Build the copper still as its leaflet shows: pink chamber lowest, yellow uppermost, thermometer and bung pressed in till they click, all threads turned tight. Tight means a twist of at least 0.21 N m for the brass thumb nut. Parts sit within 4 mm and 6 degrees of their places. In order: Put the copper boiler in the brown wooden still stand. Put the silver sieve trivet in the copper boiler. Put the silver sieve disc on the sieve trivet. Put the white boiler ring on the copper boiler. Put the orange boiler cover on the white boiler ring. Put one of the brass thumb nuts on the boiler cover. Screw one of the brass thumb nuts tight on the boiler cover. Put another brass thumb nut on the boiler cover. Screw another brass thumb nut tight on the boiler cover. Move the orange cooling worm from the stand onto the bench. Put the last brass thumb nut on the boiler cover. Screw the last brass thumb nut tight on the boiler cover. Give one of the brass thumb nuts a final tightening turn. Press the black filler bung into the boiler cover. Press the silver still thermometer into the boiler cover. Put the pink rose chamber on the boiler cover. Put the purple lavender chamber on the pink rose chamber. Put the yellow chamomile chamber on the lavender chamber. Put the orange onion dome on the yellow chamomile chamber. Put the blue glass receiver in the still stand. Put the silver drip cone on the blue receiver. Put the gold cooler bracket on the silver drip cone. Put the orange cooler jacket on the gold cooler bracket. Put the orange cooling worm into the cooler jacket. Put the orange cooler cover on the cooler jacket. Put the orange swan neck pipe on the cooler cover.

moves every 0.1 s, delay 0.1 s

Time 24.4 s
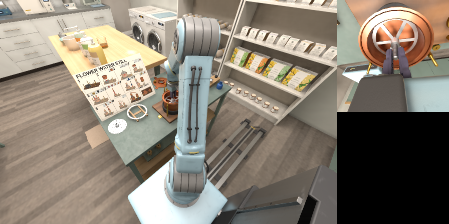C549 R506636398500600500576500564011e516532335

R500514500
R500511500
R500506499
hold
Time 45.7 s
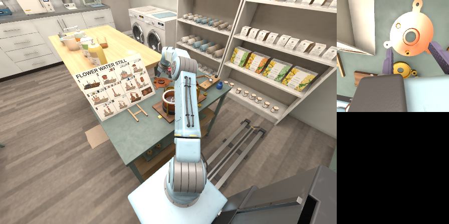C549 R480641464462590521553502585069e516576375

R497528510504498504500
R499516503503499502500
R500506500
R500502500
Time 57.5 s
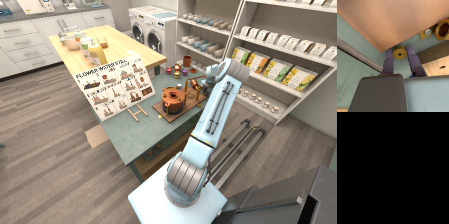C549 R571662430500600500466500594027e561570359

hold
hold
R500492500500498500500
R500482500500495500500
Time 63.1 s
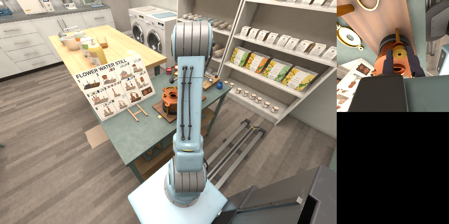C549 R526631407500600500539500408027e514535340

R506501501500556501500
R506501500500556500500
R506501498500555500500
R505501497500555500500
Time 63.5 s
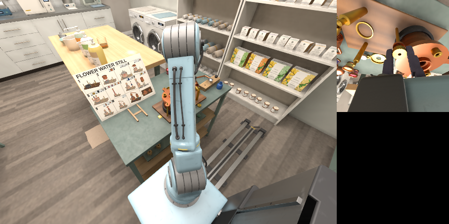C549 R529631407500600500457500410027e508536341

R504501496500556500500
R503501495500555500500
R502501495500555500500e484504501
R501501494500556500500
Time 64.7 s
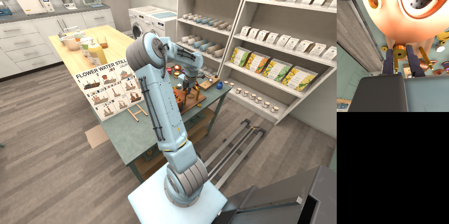C549 R530631402500600500434500575026e483544344

R500501501500499500510
hold
hold
hold
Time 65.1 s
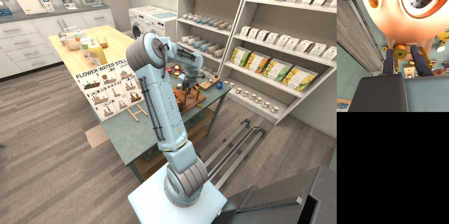C549 R530631402500600500434500575037e483545345

R501500501500492500500e499502501
R502500501500479500500
R504501503500466500500
R504500505500455500500
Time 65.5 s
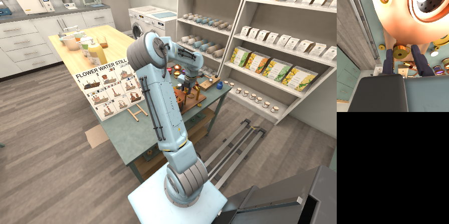C549 R531631402500600500419500559037e484544345

R502500507500449500500
R501499507500447500500
R500500507500447500500
R498500507500447500500
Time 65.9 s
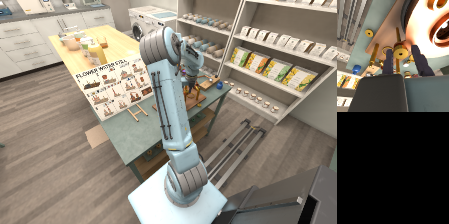C549 R531631405500600500401500486037e494540344

R497500506500447500500
R496499506500447500500
R494500505500448500500
R493500503500448500500
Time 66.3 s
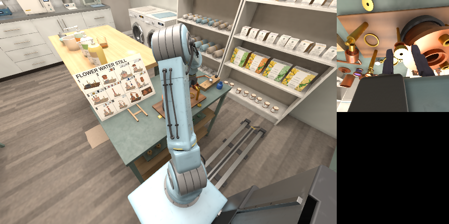C549 R530631408500600500442500418037e502538343

R493500502500448500500
R493500501500447500500
R492500499500447500500
R493500497500448500500
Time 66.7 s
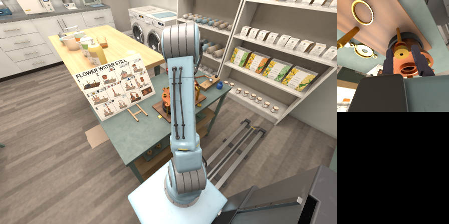C549 R527631408500600500519500402037e508536342

R494500496500447500500
R495500495500447500500
R495500494500447500500
R496500493500447500500e516495494
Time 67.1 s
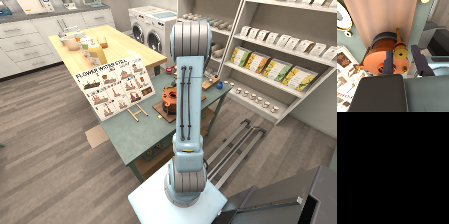C549 R524631407500600500584500446037e513535339

R498500493500448500500e517496493
R501500492500448500500
R501500493500448500500
R503500493500447500500
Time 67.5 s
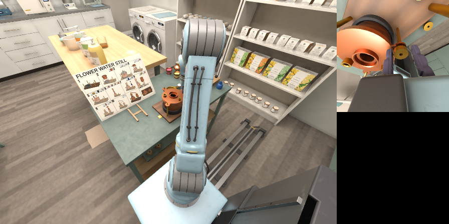C549 R524631403500600499597500524037e520533337

R504500494500447500500
R505500495500447500500
R506500496500448500500
R508500497500447500500
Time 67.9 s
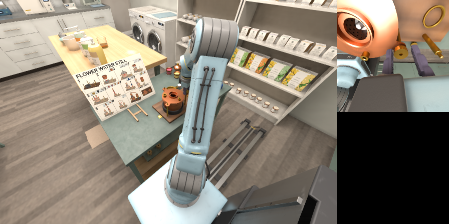C549 R525631401500600499550501587037e526532335

R508500498500447500500
R507500500500447500500
R507501502500447501500
R507500503500447501500
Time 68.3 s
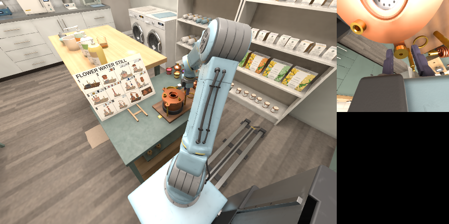C549 R529630401500600499471501596037e533533334

R506500504500447500500e521506502
R505500506500448500500
R504500506500455500500
R500500505500466500500
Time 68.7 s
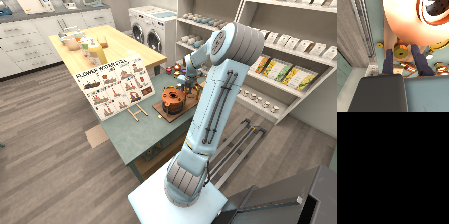C549 R531631403500600499411500546037e542536334

R498500503500479500500
R500501502500491500500
R500500500500498500463
hold
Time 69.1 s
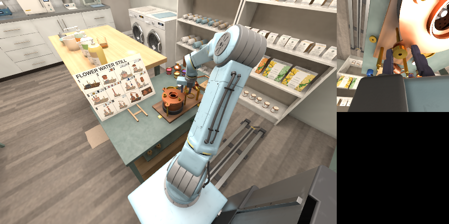C549 R531631404500600500402500521037e545537335

hold
hold
hold
hold
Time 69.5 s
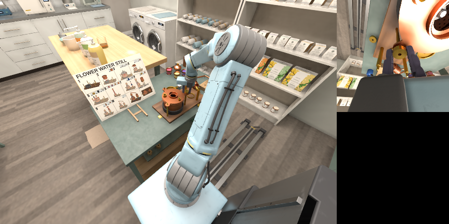C549 R531631404500600500402500521027e544537335

hold
hold
R500500499500514500500
R499500497500529500500
R498500496500540500500
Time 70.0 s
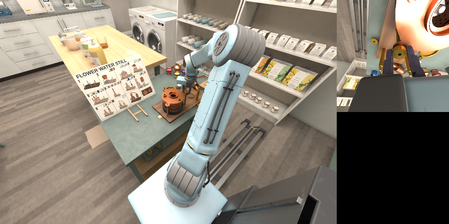C549 R531631403500600499406500535027e544537335

R497500496500548500500
R496500496500552500500
R495500497500553500500
R494500498500554500500
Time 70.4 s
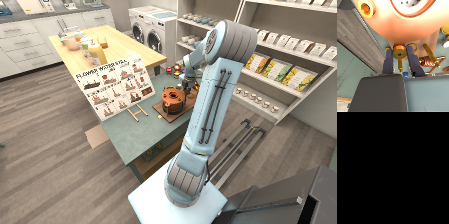C549 R529631401500600499454501589027e537534334

R494500499501553500500
R494500500500552500500
R494500502500553500500
R495500503500553500500
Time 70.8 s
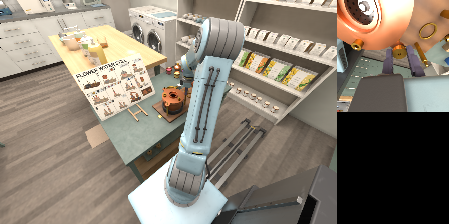C549 R526631401500600499533501594027e530533334

R495500504500553500500
R496500504500553500500
R497500505500553500500
R498500506500553500500
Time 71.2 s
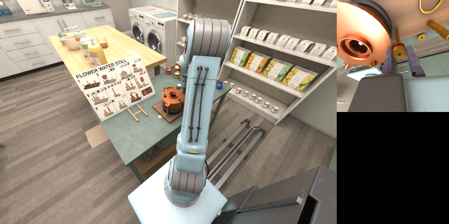C549 R524631403500600500591500541027e523533336

R499500506500553500500
R500500506500553500500e490503505
R502500506500553500500
R503500505500553500500
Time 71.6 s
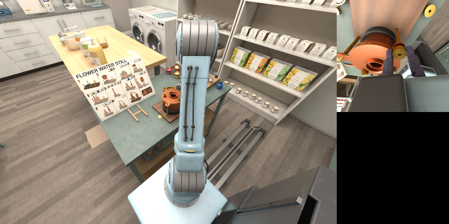C549 R524631406500600500593500462027e517534338

R504500505500553501500
R504500504500552501500
R505500503500552500500
R505500502500553500500
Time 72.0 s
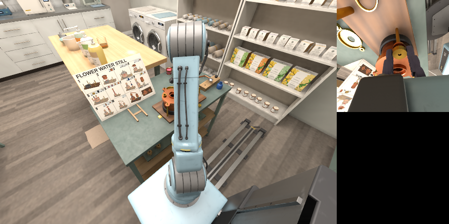C549 R526631407500600500537500407027e511535340

R506500501500553500500
R506500500500553500500
R505500498500553500500
R505500497500552501500
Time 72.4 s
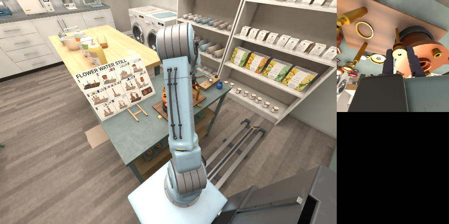C549 R529631407500600500457500410027e505537342

R504500496500553501500
R503500496500553500500
R502500495500553500500
R501500495500553500500e482506502
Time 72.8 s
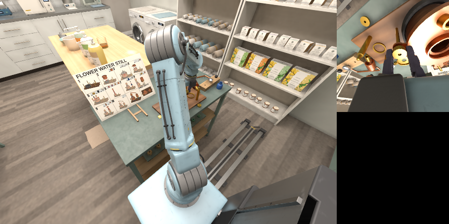C549 R531631405500600500405500468027e497539343

R500501495500553500500
R499501495500552501500
R497501495500551501500
R497501496500541500500
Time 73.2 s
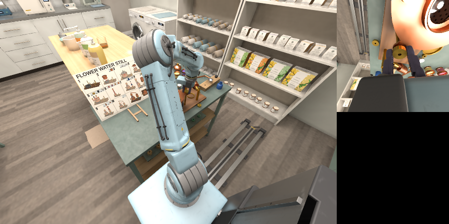C549 R531631403500600500411500546027e488542344

R498501498500528500500e478515506
R499501499500514500500
hold
hold
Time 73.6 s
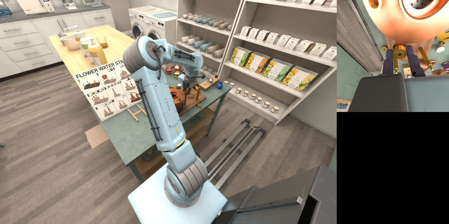C549 R530631402500600500434500575027e480547346

hold
hold
R500501501500500500510
hold
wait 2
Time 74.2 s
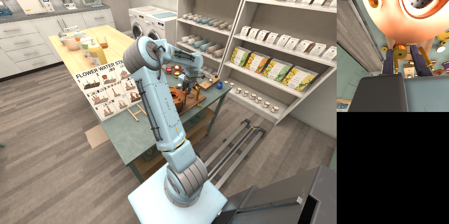C549 R530631402500600500434500575037e480547346

R500500501500492500500
R502500501500478500500
R504500503500464500500
R504500506500453500500
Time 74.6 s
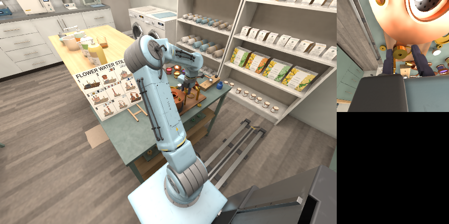C549 R530631402500600500423500564037e482546345

R503500507500447500500
R501499507500444500500
R499499508500444500500
R497500508500444500500
